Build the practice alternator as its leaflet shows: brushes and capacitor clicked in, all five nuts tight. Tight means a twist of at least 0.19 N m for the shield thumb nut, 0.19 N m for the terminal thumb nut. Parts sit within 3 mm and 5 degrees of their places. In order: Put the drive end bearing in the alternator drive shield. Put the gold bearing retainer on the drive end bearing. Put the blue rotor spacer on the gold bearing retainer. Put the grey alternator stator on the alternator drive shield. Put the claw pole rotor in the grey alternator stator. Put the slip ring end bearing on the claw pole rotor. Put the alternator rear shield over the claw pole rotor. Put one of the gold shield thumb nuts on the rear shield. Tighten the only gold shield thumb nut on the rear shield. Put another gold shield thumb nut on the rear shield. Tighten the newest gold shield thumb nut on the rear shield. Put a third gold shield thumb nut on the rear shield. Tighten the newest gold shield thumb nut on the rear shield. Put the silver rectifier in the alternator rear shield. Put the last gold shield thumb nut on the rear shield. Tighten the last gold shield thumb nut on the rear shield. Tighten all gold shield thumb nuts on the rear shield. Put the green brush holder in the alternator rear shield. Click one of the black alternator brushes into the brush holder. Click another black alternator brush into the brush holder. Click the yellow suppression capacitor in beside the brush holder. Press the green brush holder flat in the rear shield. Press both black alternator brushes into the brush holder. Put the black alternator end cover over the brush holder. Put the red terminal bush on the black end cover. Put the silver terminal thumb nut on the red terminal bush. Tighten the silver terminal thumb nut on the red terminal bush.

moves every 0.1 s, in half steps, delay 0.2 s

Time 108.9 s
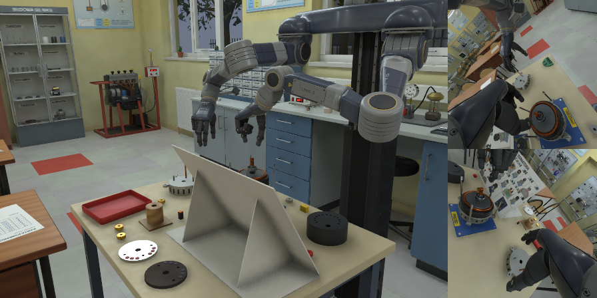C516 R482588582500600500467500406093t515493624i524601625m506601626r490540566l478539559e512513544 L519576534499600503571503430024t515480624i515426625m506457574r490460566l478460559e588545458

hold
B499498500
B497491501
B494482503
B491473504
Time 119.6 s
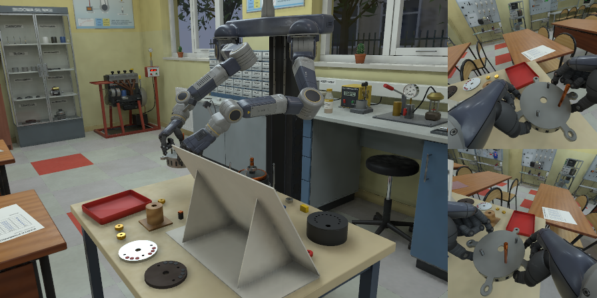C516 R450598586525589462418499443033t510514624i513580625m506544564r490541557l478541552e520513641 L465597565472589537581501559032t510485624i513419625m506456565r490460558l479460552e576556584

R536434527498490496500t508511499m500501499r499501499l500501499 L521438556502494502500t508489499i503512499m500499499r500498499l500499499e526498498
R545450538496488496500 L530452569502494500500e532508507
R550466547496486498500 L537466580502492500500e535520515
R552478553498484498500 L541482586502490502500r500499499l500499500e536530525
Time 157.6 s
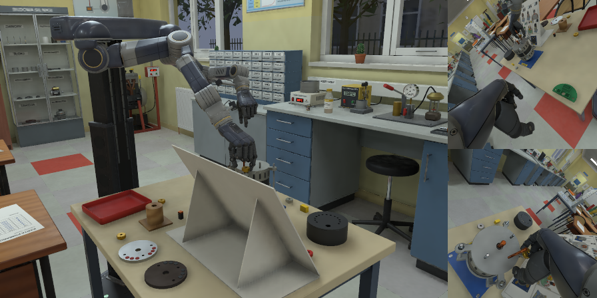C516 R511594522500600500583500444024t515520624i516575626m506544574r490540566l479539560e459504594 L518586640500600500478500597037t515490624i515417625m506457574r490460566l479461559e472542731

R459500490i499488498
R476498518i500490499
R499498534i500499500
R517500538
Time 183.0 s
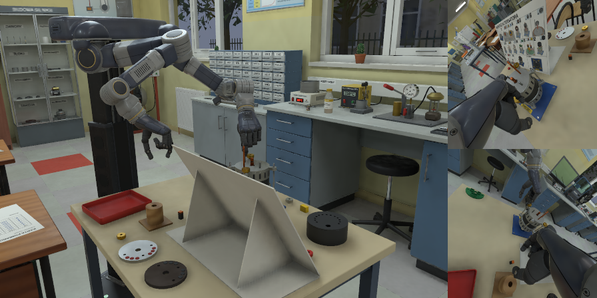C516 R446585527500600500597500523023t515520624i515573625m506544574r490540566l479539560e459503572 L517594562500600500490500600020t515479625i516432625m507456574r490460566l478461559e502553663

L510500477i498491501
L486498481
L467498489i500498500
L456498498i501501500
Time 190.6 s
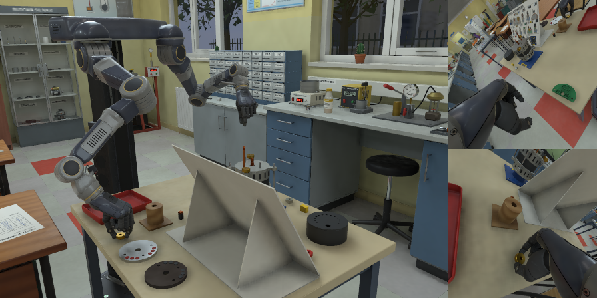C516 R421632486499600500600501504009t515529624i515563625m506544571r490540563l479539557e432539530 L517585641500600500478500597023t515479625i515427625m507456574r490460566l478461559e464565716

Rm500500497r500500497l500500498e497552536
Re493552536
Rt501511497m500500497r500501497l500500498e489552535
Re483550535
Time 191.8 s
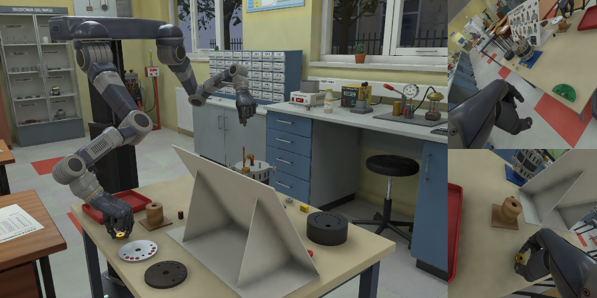C516 R421632486499600500600501504010t515529624i516563625m507545563r490542557l478541551e422567549 L517585641500600500478500597023t515479625i515427625m507456574r490460566l478461559e464565716

Re461528515
Re461524513
Re459522512
R498498500e459518510
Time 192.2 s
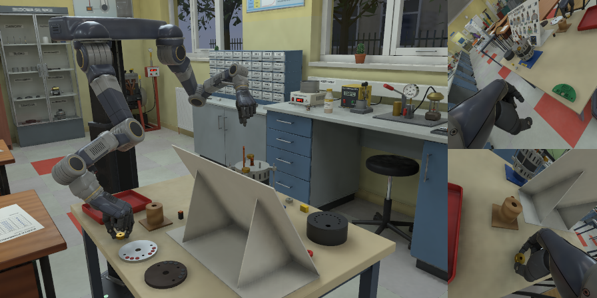C516 R421632486499600500600501504010t515529624i516563625m507545563r490542556l478542551e414574553 L517585641500600500478500597023t515479625i515427625m507456574r490460566l478461559e464565716

Re461516509
Re469512505
R498496502
R500490500e490502501
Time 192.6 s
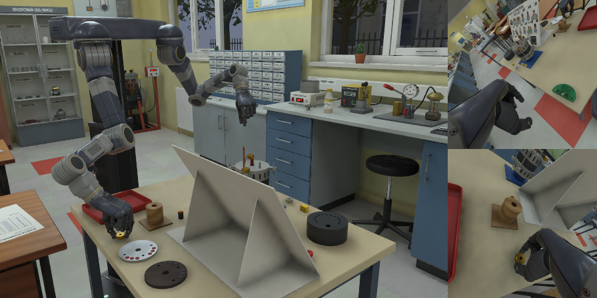C516 R421632486499600500600501504010t515529624i516563625m507545563r490542556l478542551e404579556 L517585641500600500478500597023t515479625i515427625m507456574r490460566l478461559e464565716

R500484502
R498472502
R500456504
R509444515498502500500
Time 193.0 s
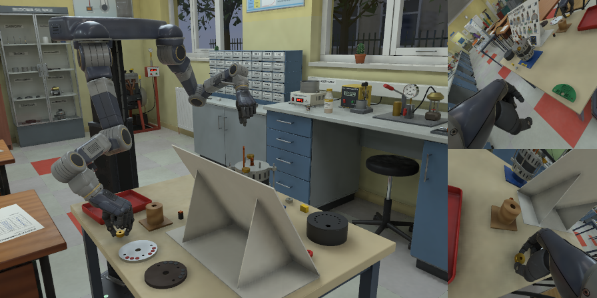C516 R421629486499600500600501504010t515529624i516563625m507545563r490542556l478542551e402579556 L517585641500600500478500597023t515479625i515427625m507456574r490460566l478461559e464565716

R521442534500508500500
R534448553500514500500t503510498i501490497r500501500
R544458570500520500500
R551464581500522498500
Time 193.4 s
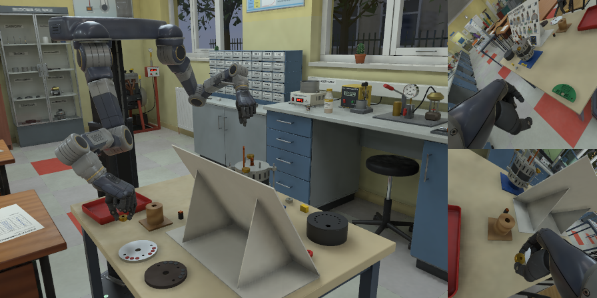C516 R425616493499600499600501498010t515529624i516563625m507545563r490543556l478542551e402582563 L517585641500600500478500597023t515479625i515427625m507456574r490460566l478461559e464565716

R553466585500522498500
R555466581502522500500
R559466577502524498500
R564466572500524498500
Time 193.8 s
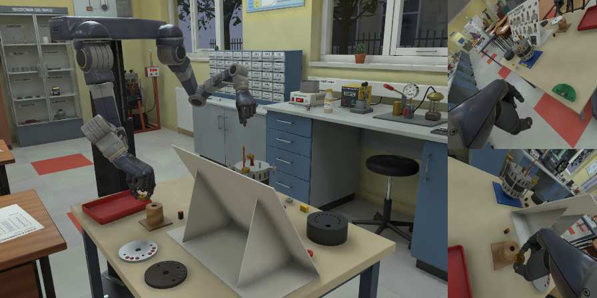C516 R436610508499600499599501484010t517529624i516563625m507545563r490543556l478542551e395585577 L517585641500600500478500597023t515479625i515427625m507456574r490460566l478461559e464565716

R571466564500524498500t500511497
R577464557502526500500
R584464547502526500500
R589464538500524498500
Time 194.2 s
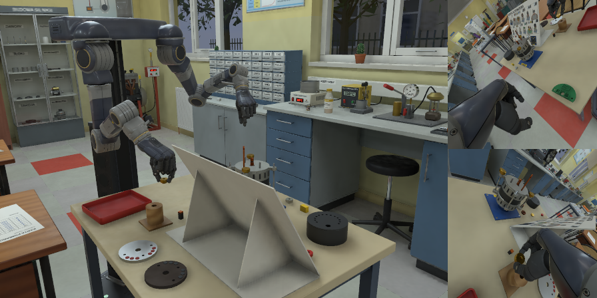C516 R453601525499600500593501464010t516529624i516563625m507545563r490543556l478542551e385586584 L517585641500600500478500597023t515479625i515427625m507456574r490460566l478461559e464565716

R592464528500524498500
R595464520500524498500
R595464514500524500500
R593466510500522500500
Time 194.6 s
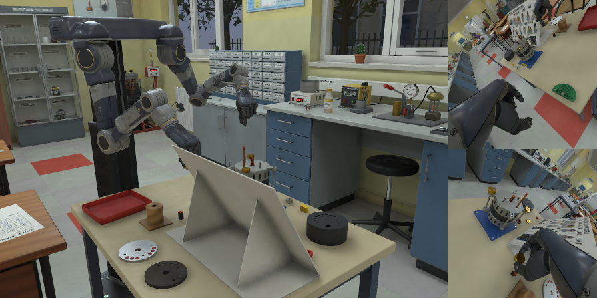C516 R474594531500600500585500447010t515529624i516563625m507545563r490543556l478542551e397585579 L517585641500600500478500597023t515479625i515427625m507456574r490460566l478461559e464565716

R593466510500522498500e591470498
R584472509500520498500
R568480508500516500500 L496498500
R546494504498512500500
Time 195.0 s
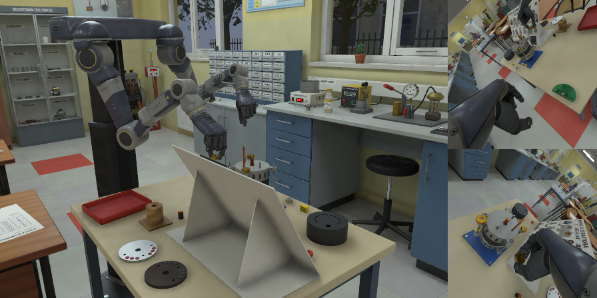C516 R492588533500600500576500435010t515529624i516563625m507545563r490543556l478542551e412581578 L517585641500600500478500597023t515479625i515427625m507456574r490460566l478461559e464565716

R524514500
R506524499500502498500
R498514500
hold
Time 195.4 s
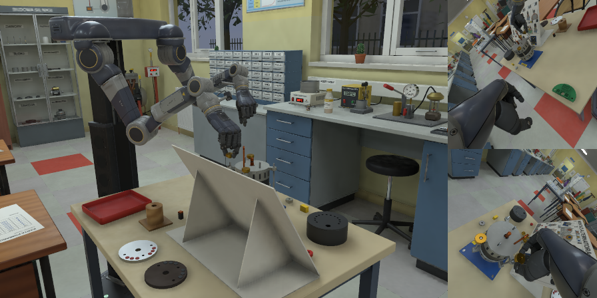C516 R501589534499600500571500430010t515529624i516563625m507545563r490543556l478542551e421577578 L517585641500600500478500597023t515479625i515427625m507456574r490460566l478461559e464565716

hold
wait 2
R496498498
R496498496
hold
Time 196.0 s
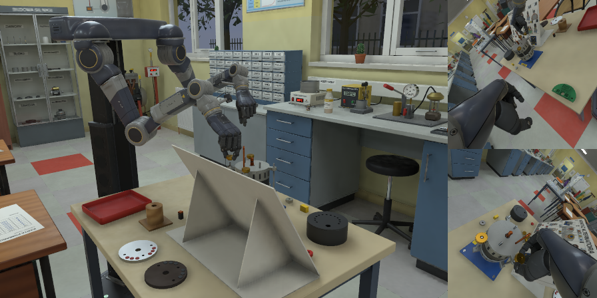C516 R501589534500600500571500430010t515529624i516563625m507545563r490543556l478542551e420577578 L517585641500600500478500597023t515479625i515427625m507456574r490460566l478461559e464565716

hold
hold
R498502500498500502500
R498506502496500502500
R498508502496500502500
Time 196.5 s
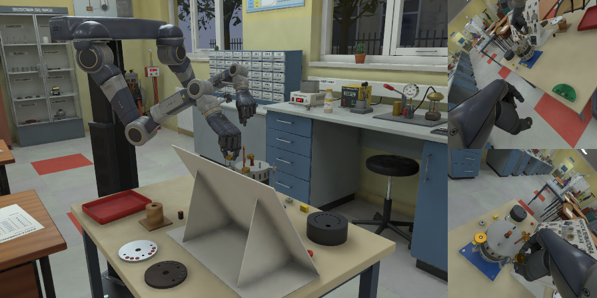C516 R501589533500600500571500430010t515529624i516563625m507545563r490543556l478542551e420577578 L517585641500600500478500597023t515479625i515427625m507456574r490460566l478461559e464565716

R496508500
R496508500
R496508500
R498508500
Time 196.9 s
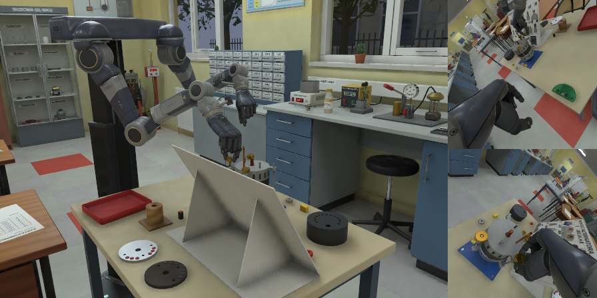C516 R501591534498600497571499430010t515529624i516563625m507545563r490543556l478542551e419577579 L517585641500600500478500597023t515479625i515427625m507456574r490460566l478461559e464565716

R498510500
R496508500
hold
hold
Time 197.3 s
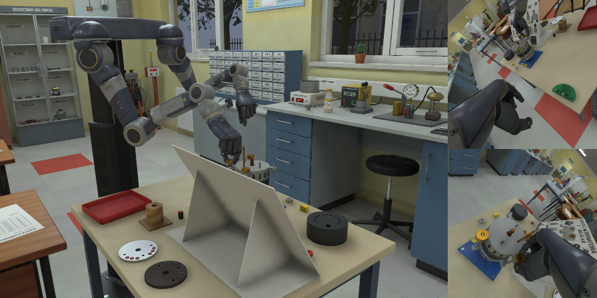C516 R501594534498600497571499430010t515529624i515563625m507545563r490543556l478542551e418578579 L517585641500600500478500597023t515479625i515427625m507456574r490460566l478461559e464565716

Rt501506498i501494498
Rt500501500i500499500
Rt500499500i500501500
Rt500497500i500502500
Rt500496500i500503500
Rt500494500i500506500m500500502r500499501l500499501
Rt500494500i500507500m500499506r500500503l500500503
Rm500498507r500498506l500499504
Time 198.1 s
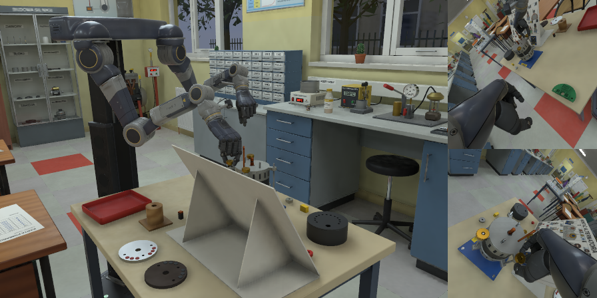C516 R501594534498600498571500430015t515526624i515567625m507545563r490543556l478542551e418578579 L517585641500600500478500597023t515479625i515427625m507456574r490460566l478461559e464565716

Rm500499507r500499503l501498506
Rm500500505r500497504l501498503
R492498503m500500504r500498504l500500502
R479498516504500498500r500499504l500500502
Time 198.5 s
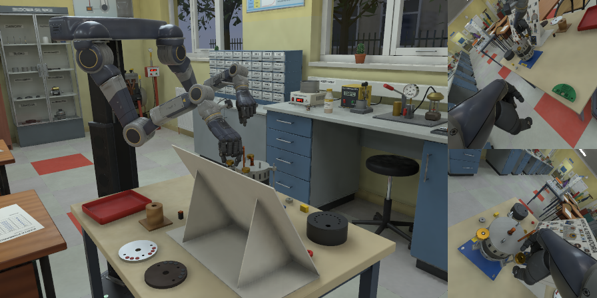C516 R501594534498600498571499430022t515521624i515573625m507543570r490541561l478540556e418578579 L517585641500600500478500597023t515479625i515427625m507456574r490460566l478461559e464565716

R466498517506500497500
R460498501
R460500493i500493500
R466500501i500490499l501499501
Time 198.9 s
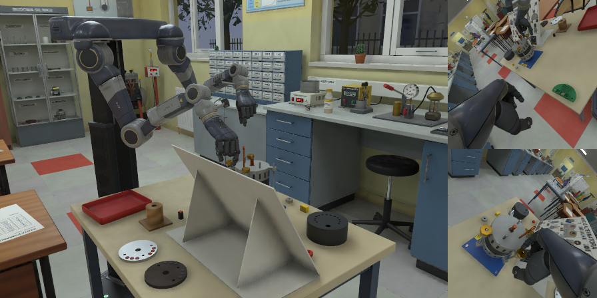C516 R497593536500600500571500430027t515521624i515581626m507543574r490540565l478540559e414580580 L517585641500600500478500597023t515479625i515427625m507456574r490460566l478461559e464565716

R478500518i500490499
R502500528i500497500
R521500530i500501500
R534500527
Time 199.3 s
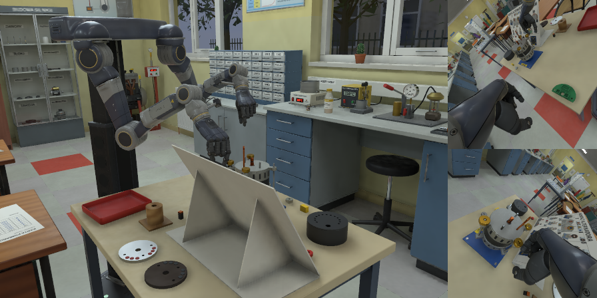C516 R492594538500600500571500430022t515520624i515571625m507543574r490540566l479539560e410582580 L517585641500600500478500597023t515479625i515427625m507456574r490460566l478461559e464565716

R539500517i500507501
R532502501i500510501
R516502483i500510501
R490500471i500502500
